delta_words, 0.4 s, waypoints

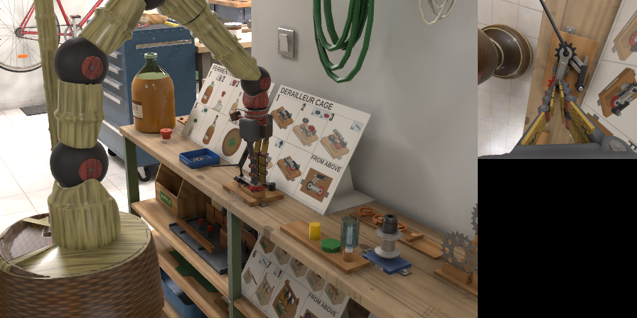R 44 634 1570, 1 100 -1, 67 0 74, 7. Base. Camera 708, 0 35 94, 100 1 0

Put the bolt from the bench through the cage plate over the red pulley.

R left 3 down 1 near 2 cw 32 close 7 B500500500
